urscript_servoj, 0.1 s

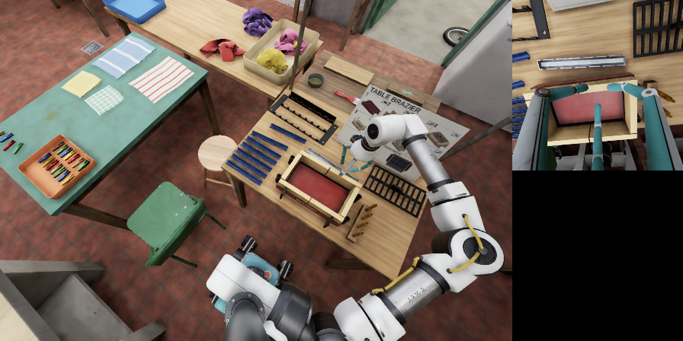R joints 109 30 -101 76 -77 89 -5, 621 -91 149, 0 2 -100, -65 -76 -2, 44, tips 0 -28 200, 25 14 199, -24 15 200. Torso joints 289. Base. Camera 105 26 970, 34 22 -91, 53 -85 0
servoj([1.9097, 0.5228, -1.7624, 1.3181, -1.3378, 1.5488, -0.0867])
rq_move(191)
set_thumb([0.000, -0.028, 0.200])
set_index([0.025, 0.014, 0.199])
set_middle([-0.024, 0.015, 0.200])
set_torso([0.289])
set_base([0.000, 0.000, 0.0000])

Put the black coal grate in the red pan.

servoj([1.9027, 0.6018, -1.7841, 1.2400, -1.3588, 1.5530, -0.0082])
set_base([0.000, 0.000, -0.0001])
